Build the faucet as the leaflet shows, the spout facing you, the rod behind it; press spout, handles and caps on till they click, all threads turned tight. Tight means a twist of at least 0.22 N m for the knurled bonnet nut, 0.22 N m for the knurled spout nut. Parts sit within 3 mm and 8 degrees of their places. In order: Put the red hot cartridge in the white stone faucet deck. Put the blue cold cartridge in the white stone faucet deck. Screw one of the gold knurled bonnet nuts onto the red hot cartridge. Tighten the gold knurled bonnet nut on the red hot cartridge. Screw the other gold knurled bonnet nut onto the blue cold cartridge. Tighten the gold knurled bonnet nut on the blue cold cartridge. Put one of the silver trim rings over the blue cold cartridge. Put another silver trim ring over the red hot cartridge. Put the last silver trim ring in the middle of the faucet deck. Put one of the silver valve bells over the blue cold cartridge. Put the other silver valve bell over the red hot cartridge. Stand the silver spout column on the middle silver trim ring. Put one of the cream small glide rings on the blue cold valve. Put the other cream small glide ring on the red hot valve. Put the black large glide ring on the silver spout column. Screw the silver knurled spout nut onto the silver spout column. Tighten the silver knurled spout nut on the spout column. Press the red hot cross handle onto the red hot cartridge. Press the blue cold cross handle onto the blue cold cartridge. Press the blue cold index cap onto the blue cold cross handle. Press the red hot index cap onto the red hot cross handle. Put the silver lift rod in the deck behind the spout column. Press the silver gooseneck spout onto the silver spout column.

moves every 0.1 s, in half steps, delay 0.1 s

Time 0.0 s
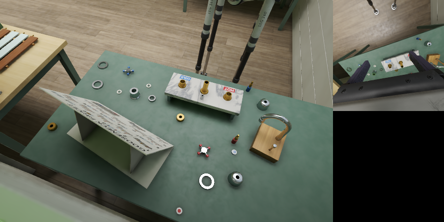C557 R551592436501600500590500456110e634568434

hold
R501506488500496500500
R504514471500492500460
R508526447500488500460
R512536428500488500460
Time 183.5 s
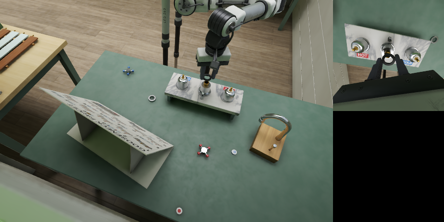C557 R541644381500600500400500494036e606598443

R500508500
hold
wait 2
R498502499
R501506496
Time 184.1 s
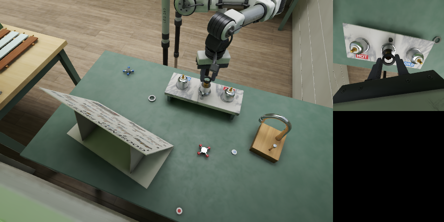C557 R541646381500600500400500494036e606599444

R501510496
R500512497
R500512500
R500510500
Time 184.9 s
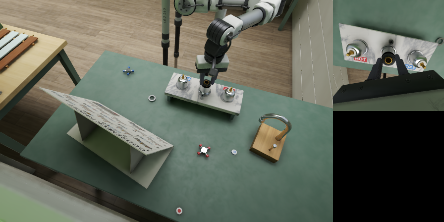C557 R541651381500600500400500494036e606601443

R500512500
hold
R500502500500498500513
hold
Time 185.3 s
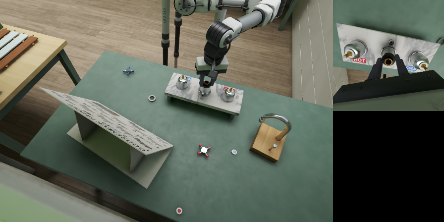C557 R541652381500600500400500494036e606602443

hold
hold
hold
hold
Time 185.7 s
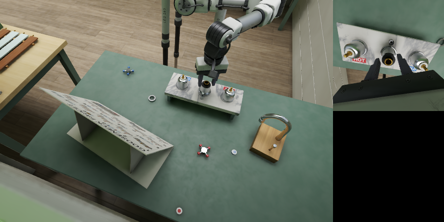C557 R541652381500600500400500493049e606602443

hold
hold
R500480500
R497462500500498500505
R482456502500484500500
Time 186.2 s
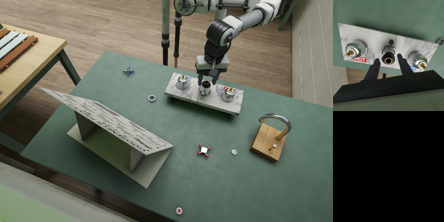C557 R541650381500600500400500493049e606601443

R462462502502472501500
R442470503502466501500
R428480505500464500500e471470458
R419488506500462500500e464474450
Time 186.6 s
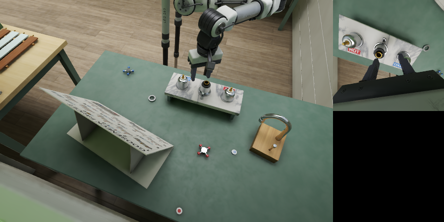C557 R532642381500600500404500472054e603594439

R417494507500464500500
R413502505502464501500
R412510506502464501500
R412518506499464502500
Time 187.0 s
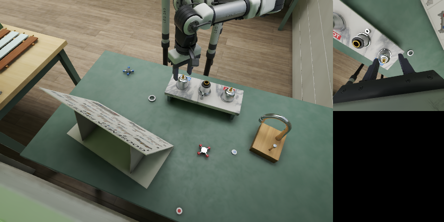C557 R514642382500600500415500447054e594588427

R412524506499464502500
R415536506500464500500
R420550505502464501500e441504445
R429566503500464503500e446518449
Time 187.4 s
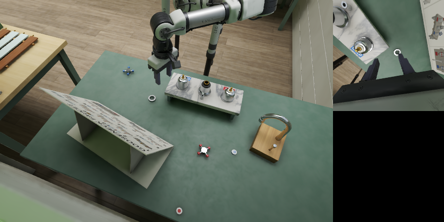C557 R495648383501600500433501426054e581584415

R439580503499466502500e452526454
R457590501499472502500
R474592501500480500500
R490574500500488500500
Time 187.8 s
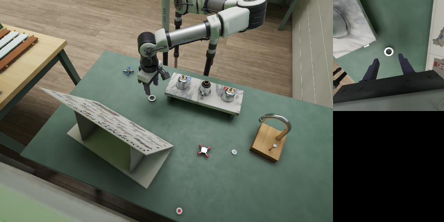C557 R484666384500600500452500413054e570589405

R497552500
R500526500
hold
hold
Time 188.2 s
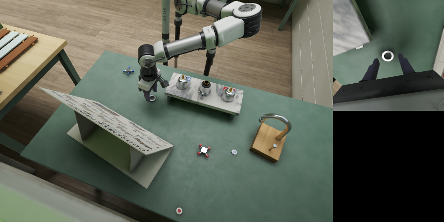C557 R483676384500600500455500411054e568594402

hold
hold
R503514500
R503528500
R502532501500502500500
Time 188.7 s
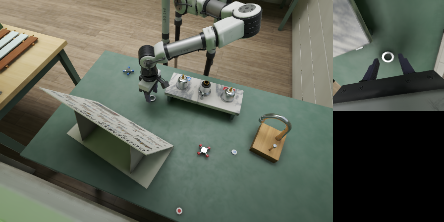C557 R483678384500600500454500411054e568595402

R502526501500502500460
R502516501500500500460
R502506501500498500460
R500500500
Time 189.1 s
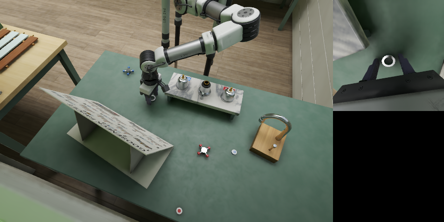C557 R483682384500600500454500411054e568597401

hold
R501498498500500500460
R501500498500500500490
R500500500500500500490
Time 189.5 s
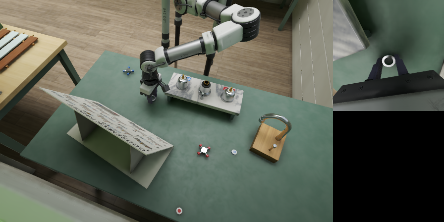C557 R484682384500600500454500411035e568597401

R499500502500500500490
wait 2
R500478500
R503454500
R507428500500496500500
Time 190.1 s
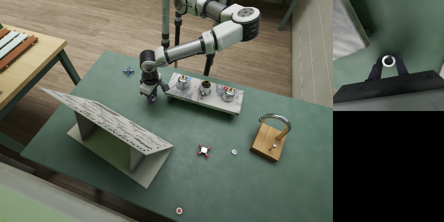C557 R483681384500600500454500411035e568596401

R516412499500490500500
R530406499500486500500
R547410499500482500500e544460546
R564418496500480500500
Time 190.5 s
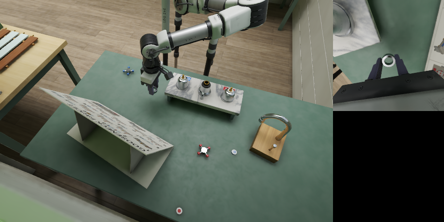C557 R487663384500600500460500408035e573587407

R575428495500478500500e559490555
R585440494501478498500e565512554
R592450494503476500500e562508561
R596460492500474500500e559500569
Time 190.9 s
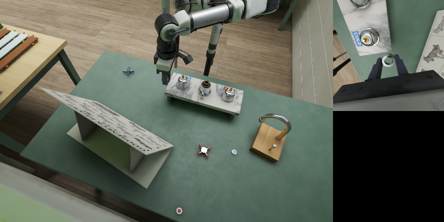C557 R503647383500600499475499403035e586584419

R601468493500474500500e553492574
R603480493501474498500e548496574
R602490491501472498500e543506567
R593504493500470500500e536508563
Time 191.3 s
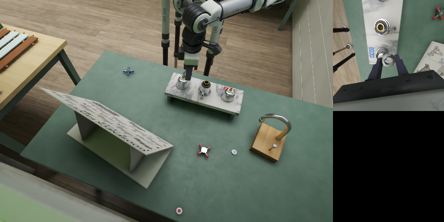C557 R524640382500600500495500400035e597583435

R581516494500472500500e529508552
R552526495498480499500e518514530
R524532497498488499500e509514511
R506522499
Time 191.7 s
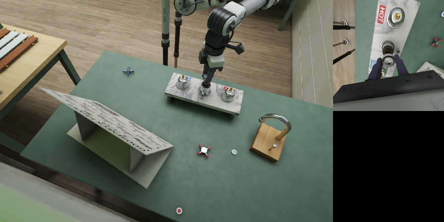C557 R541643381500600499514499401035e604586446

hold
hold
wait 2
R502502501
R504504505
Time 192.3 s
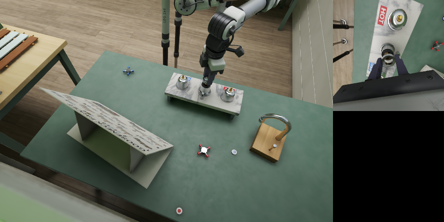C557 R542645381500600499516499401035e604587447

R504508505
R500510503
R500510500
R500510500
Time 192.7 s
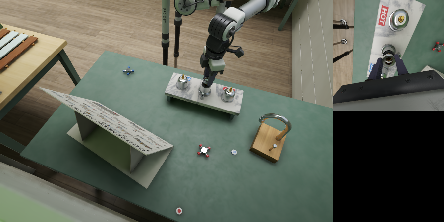C557 R542647381500600499516499401035e605588447

R500512500
R500512500
R500508500
hold
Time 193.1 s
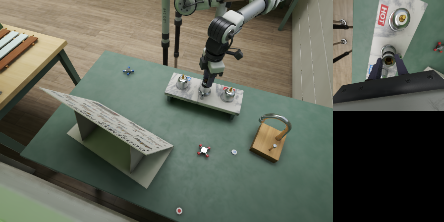C557 R542650381500600499516499401035e605589447

R500500500500500500500
hold
hold
R500500500500528500500
R501500498501574498500
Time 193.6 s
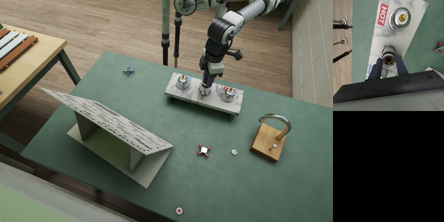C557 R542650381500600499516499401035e605589447

R501500498501602498500
R500500500500610500500
R500500500500610500500
R500500500498610499500e503538490
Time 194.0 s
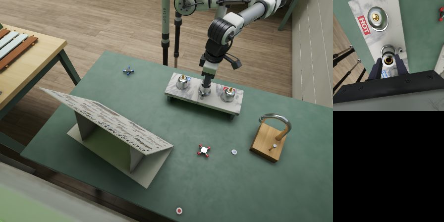C557 R542650381500600500452499412035e606594446

R500500500498612499500
R500500500500612500500
R502500501501610498500
R500500503498610499500
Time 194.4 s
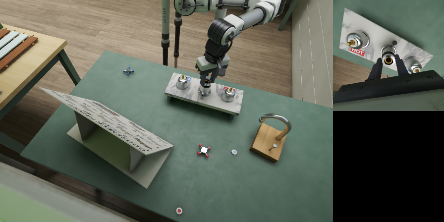C557 R542650381499600500403499477035e606601444

R500500503498612499500
R500500503500612497500e498492499
R502500504501610498500
R503500502500610497500
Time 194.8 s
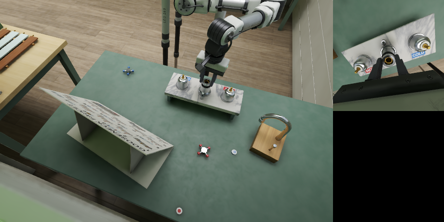C557 R541650381499600500418499557035e606604443

R503500502500612497500e498494499
R503500502500612497500e499478504
R503500502500610497500
R505500503498610496500
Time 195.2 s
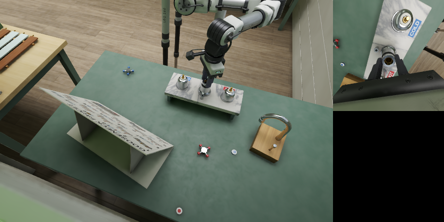C557 R541650381499600501487499599035e606603443

R504500501497610498500e501488506
R504500501498612499500e501480508
R504500501498612499500
R504500501498610499500
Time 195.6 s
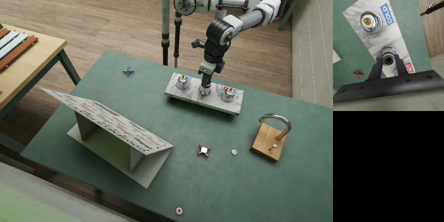C557 R541650382500600501564499577035e606603443

R504500501498610499500e503494507
R504500501498610499500e503484510
R506500499498610499500
R506500499498610499510
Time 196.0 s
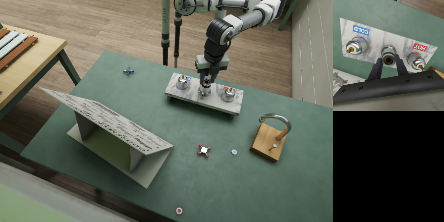C557 R541650382500600500600500504035e606603443

R504500501498582499500
R503500500
R503500500500480500500
R503500500500432500500
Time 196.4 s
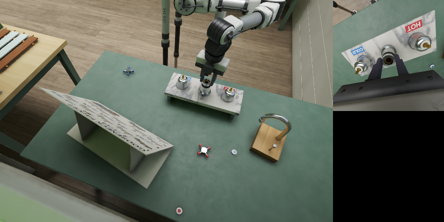C557 R542650382500600500586500449035e607606443

R500500500500406500500
R498498499500398500500
R500498500500396500500
R500500500502396501500
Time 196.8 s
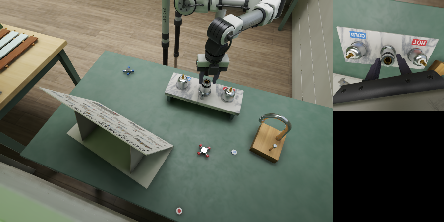C557 R542650382500600500600500509045e607602444

R500500500502396501500
R500500500500396500500
R499500502499396502500
R500500500499396502500
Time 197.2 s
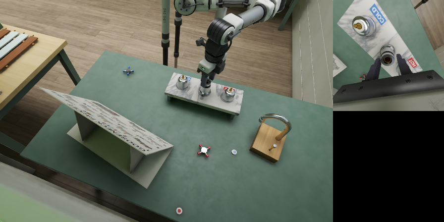C557 R542650382501600501564499576045e606596445

R498500499500396500500
R498498499502398501500
R500498500500398503500
R500500500499396502500
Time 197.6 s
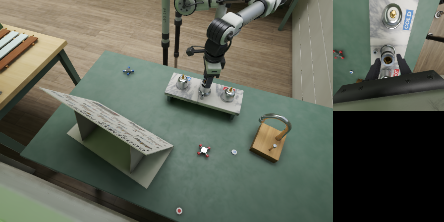C557 R542650382500600501492499600045e605590446

R498500499500396500500
R498500499500396500500e497494500
R500500500500396500500
R500500500499396502500e502504501
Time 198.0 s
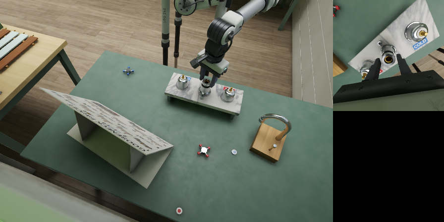C557 R542650381500600500424500565045e604585447

R500498500499396502500e503508500
R500500500502396501500
R500500500502396501500e500500500
R500500500500396500500e503506500
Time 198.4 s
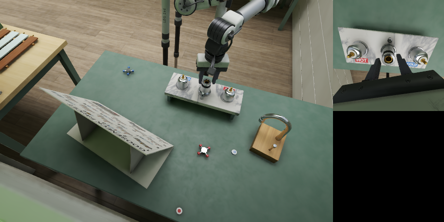C557 R542650381499600500400499493045e604585447

R500500500500396500500e499494502
R500500500500396500500e500500500
R500500500500396500500e500500500
R501500498500398500460e502510497
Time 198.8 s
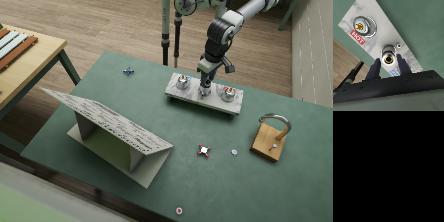C557 R542650381500600500434500424045e604585447

R500500500500422500460e504512498
R498500499499460502460
R500500500500488500500
R500500500500498500460
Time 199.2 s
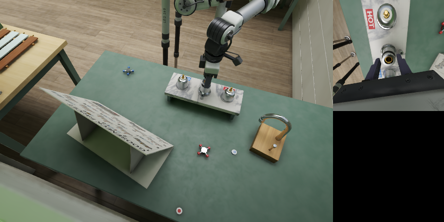C557 R542650381500600499484499401042e604586447

R500500500500500500490
R500500500500500500490
R500500500500500500490
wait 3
R500500500500544500500
R500500500500588500500
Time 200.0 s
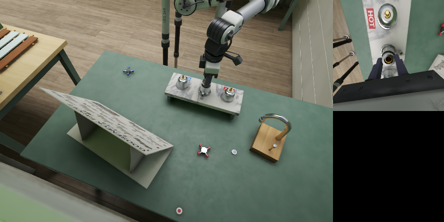C557 R542650381500600499485499401034e604586447

R500500500501602498500
R502500501501604498500
R502500501500604500500
R502500501500604500500e504536491
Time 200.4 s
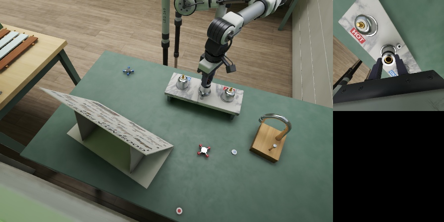C557 R542650381499600500424499435034e605592446

R502500501500604497500
R502500501500604497500
R502500501500604497500
R503500502500604497500
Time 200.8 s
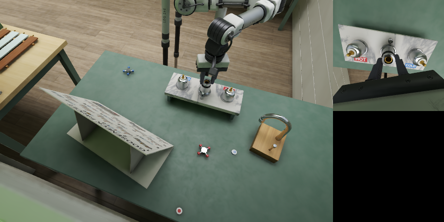C557 R541650381499600500400499507034e606599444

R503500502500606497500
R503500502500606497500
R503500502500604497500e500498500
R503500502500604497500e499488502
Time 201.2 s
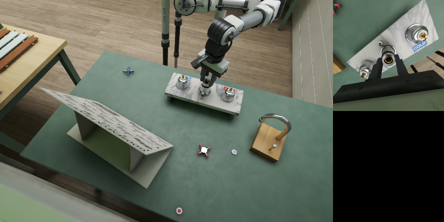C557 R541650381499600501435499576034e607604443

R504500501500604497500
R504500501498604499500
R504500501498604499500e501488506
R504500501497604498500
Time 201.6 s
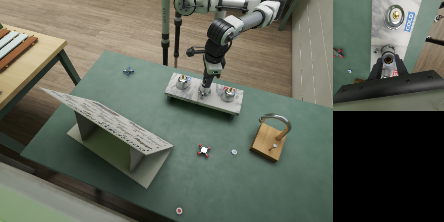C557 R541650381499600501507499600034e606605442

R504500501497604498500e502500504
R504500501498604499500
R503500500498604499500e501488506
R503500500498606499500
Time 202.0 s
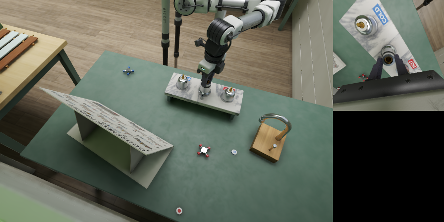C557 R541650381500600501575500566034e606605442

R504500501498606499500e502502504
R504500501500604497500
R504500501500604497500
R503500500500596497510
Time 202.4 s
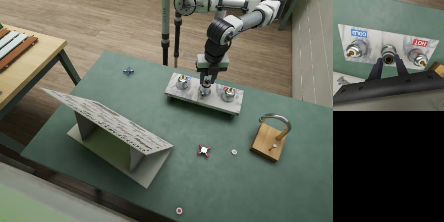C557 R541650381500600500600500493034e607605443

R503500500498558499500
R503500500498512499500
R503500500500460497500
R500500500501420498500
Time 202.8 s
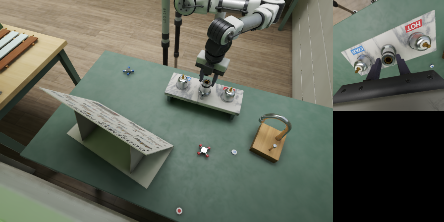C557 R542650381500600500587500451044e607608442

R500500500500402500500
R502500501500396500500
R500500500499396502500
R498500499499396502500
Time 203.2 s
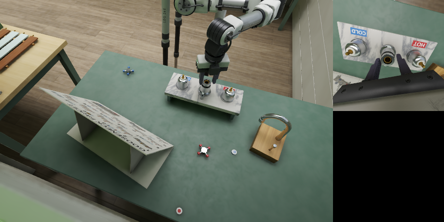C557 R542650381501600500599499517044e606603443

R499500502502396501500
R500500500502396501500
R500500500500396500500
R500500500500396500500
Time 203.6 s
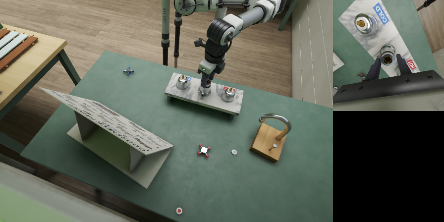C557 R542650381500600501558499581044e606598444

R500500500499396502500
R500498500499396502500
R497500500500396500500
R498500499500398500500
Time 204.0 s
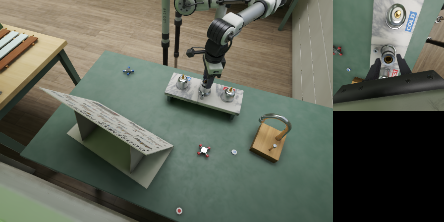C557 R542650381500600500484500599044e605591446

R500500500499398502500
R500500500499396502500e496478509
R500500500502396501500e500500500
R500500500502396501500
